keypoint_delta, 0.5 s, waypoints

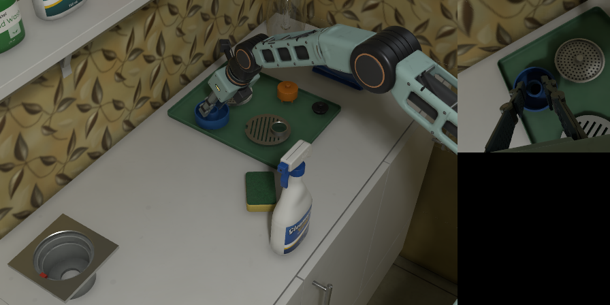R -49 1030 1213, -35 85 39, 77 2 64, 33. Base. Camera 1078, -1 70 71, 100 1 0

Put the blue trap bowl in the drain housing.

R500496500524501521475499479
